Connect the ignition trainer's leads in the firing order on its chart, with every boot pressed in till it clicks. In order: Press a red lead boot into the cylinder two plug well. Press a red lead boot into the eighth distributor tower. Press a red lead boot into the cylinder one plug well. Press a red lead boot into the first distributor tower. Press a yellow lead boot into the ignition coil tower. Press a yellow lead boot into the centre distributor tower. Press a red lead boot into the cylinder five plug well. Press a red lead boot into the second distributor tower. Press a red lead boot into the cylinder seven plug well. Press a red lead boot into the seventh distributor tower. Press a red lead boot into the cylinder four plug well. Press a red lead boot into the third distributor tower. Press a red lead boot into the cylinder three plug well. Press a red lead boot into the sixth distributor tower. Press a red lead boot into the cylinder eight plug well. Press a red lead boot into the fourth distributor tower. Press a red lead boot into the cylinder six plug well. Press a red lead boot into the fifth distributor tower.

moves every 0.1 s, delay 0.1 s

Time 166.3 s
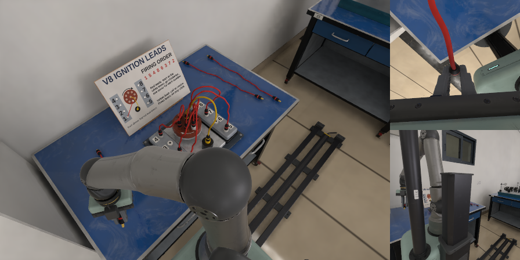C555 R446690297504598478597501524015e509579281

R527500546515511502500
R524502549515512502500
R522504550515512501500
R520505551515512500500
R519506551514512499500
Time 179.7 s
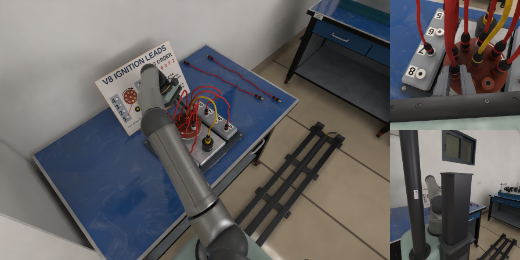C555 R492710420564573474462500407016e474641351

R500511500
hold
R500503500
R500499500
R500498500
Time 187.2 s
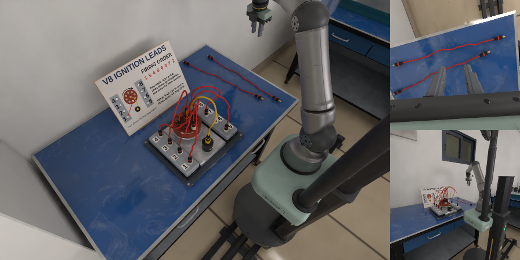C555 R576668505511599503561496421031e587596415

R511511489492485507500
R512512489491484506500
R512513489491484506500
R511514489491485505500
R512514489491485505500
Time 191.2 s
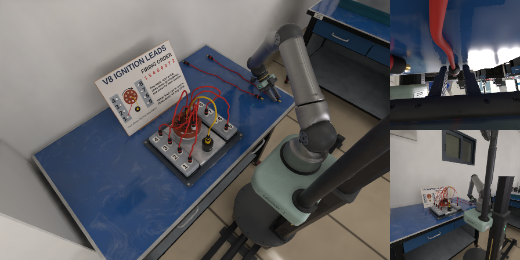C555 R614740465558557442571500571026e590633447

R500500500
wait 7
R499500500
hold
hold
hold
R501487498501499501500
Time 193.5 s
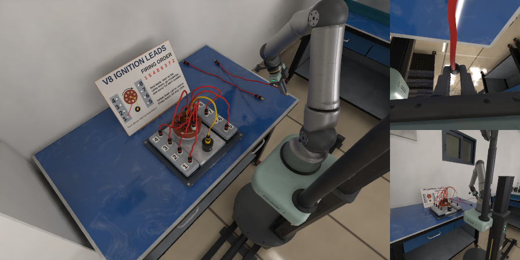C555 R612712452548584475545501589015e599592412

R482480480505489513500
R477483481504489514500
R472486483503490514500
R467489487503490514500
R462492492503490515500
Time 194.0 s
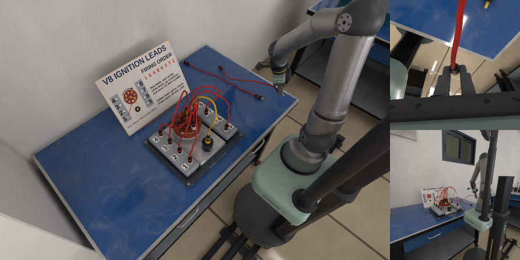C555 R601702442529595491525501597015e605581387

R458496496502490516500
R455498499501490516500
R453500502501490516500
R451502504501490516500
R450503504500490516500
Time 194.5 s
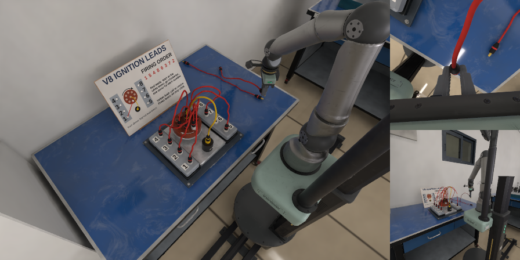C555 R578700439502600498505502600015e605580380

R449504504499490515500
R448505504499489515500
R447506503498488514500
R447505502498488514500e497510533
R448505501498487513500
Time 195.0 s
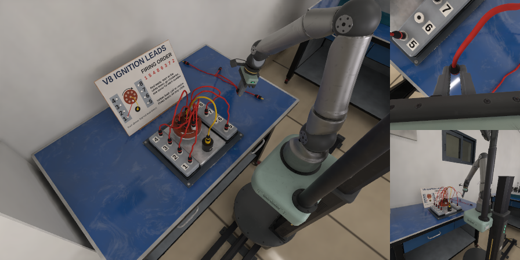C555 R550702441476597494484502599015e602583391

R449506500497487513500
R447508498496486512500
R448510498496486511500
R449512497496486511500
R454517497496488510500
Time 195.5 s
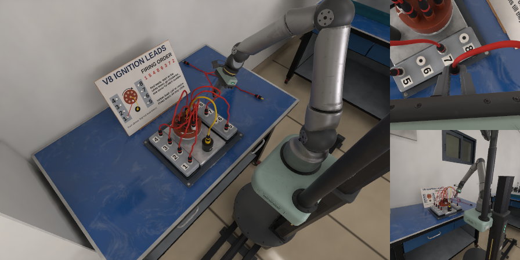C555 R522706440458589480459501591015e598592411

R461520497497489508500
R474521498498493505500
R487520499499496502500
R496512499499499501500
R499504500
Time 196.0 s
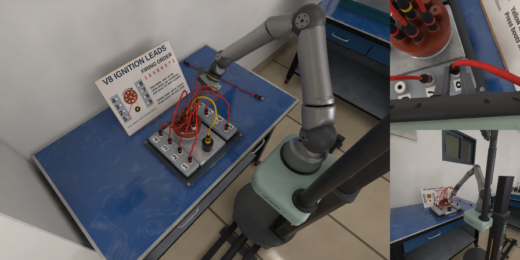C555 R504716439453582468444500583015e591606428

hold
hold
hold
hold
R500502501
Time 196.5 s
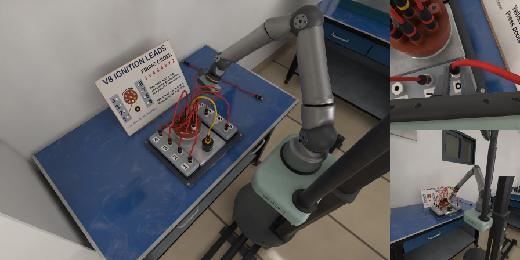C555 R504717439452582468444500583015e591607429

R499505501501500501500
R499508500
R500509500500500500500
R500510500
R500510500
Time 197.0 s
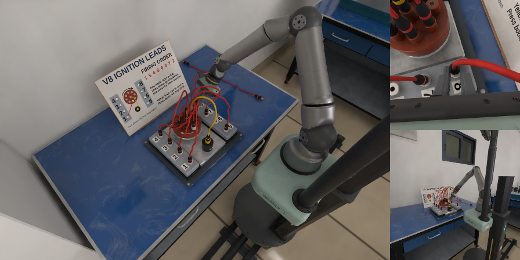C555 R504720439452582468444499583015e591609431

R500511500
R500512500
hold
hold
R500503500
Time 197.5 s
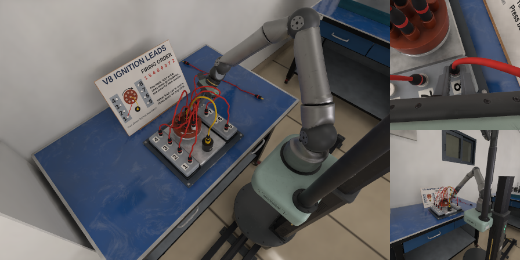C555 R504723439451581468444499583015e591611433

R500499500
R500498500
hold
hold
R500498500500500500514
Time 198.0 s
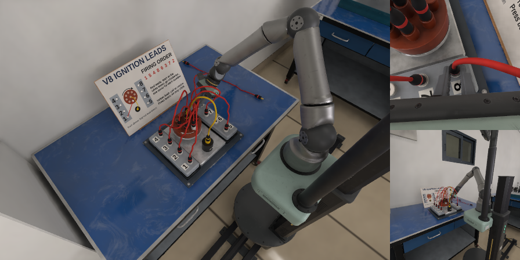C555 R504723439452582468444500583015e590610432

R500498500500500500509
hold
hold
R504494503
R510484507
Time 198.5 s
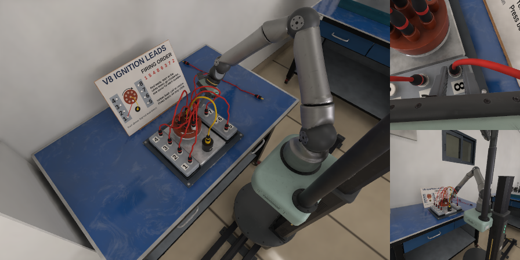C555 R504722439452582468444500583024e590610432

R516476516501499498500
R518475527504498495500
R517480536507497491500
R515488541509496488500
R512494544510495486500
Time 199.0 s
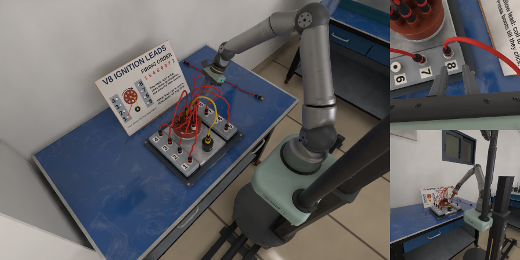C555 R512711451459587472442499582024e593603426

R511497544510495485500
R511498542511496486500
R511498541512497486500
R512497539512497486500
R512497538512497486500
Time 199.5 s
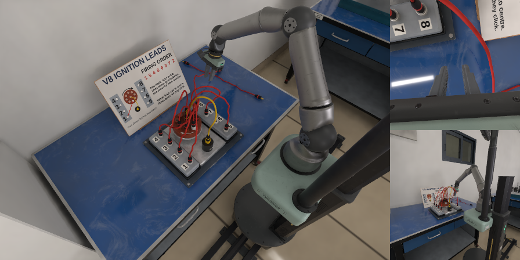C555 R519709474485598488436499577024e582606425

R513497536512498486508
R512498535512499486500
R512499534513498487522
R513501534513498487500
R513502533513498486521
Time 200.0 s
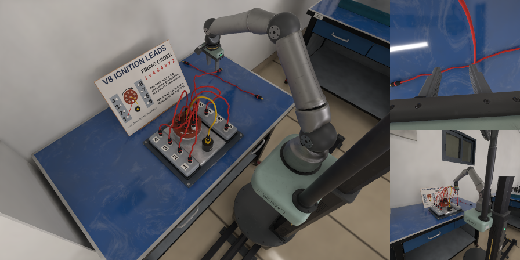C555 R525707494510599510433500574054e572611425

R511504533513497486500
R510506533513497487521
R510509533513497488500
R509513531512497488504
R508516528512497488500
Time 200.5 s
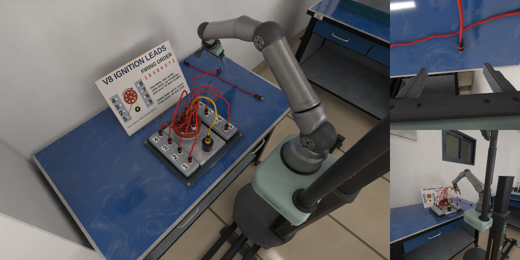C555 R532709512532589533429499571096e562620426

R505519522510497491500
R501520512506498495500
R500516505503499497500
R499508501
hold
